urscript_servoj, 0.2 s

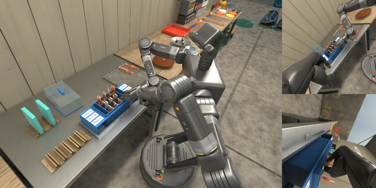R joints 92 22 -115 131 3 -81 34, 433 2 986, 86 -24 -45, 27 96 1, 2, tips 16 35 125, 16 59 126, 6 44 68, -10 41 61, -21 40 55. L joints -5 95 57 121 128 -91 -2, 261 303 1236, 0 0 -100, -65 76 0, 9, tips 15 -30 124, 16 -65 126, 6 -43 74, -10 -40 66, -21 -40 59. Torso joints 313. Base. Camera 300 783 1753, 2 -73 -68, -99 -9 7
servoj([1.6115, 0.3798, -2.0004, 2.2782, 0.0524, -1.4062, 0.5970]) # right
rq_move(251) # right
set_thumb([0.016, 0.035, 0.125]) # right
set_index([0.016, 0.059, 0.126]) # right
set_middle([0.006, 0.044, 0.068]) # right
set_ring([-0.010, 0.041, 0.061]) # right
set_little([-0.021, 0.040, 0.055]) # right
servoj([-0.0852, 1.6623, 0.9867, 2.1086, 2.2401, -1.5830, -0.0432]) # left
rq_move(230) # left
set_thumb([0.015, -0.030, 0.124]) # left
set_index([0.016, -0.065, 0.126]) # left
set_middle([0.006, -0.043, 0.074]) # left
set_ring([-0.010, -0.040, 0.066]) # left
set_little([-0.021, -0.040, 0.059]) # left
set_torso([0.313])
set_base([0.000, 0.000, 0.0000])

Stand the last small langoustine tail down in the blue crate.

servoj([1.6063, 0.3816, -2.0008, 2.2755, 0.0524, -1.3997, 0.5993]) # right
rq_move(255) # right
set_thumb([0.016, 0.042, 0.123]) # right
set_index([0.017, 0.052, 0.123]) # right
set_middle([0.006, 0.044, 0.069]) # right
set_ring([-0.010, 0.040, 0.061]) # right
set_ring([-0.010, -0.041, 0.066]) # left
set_little([-0.021, -0.039, 0.058]) # left
set_base([0.000, 0.000, -0.0001])
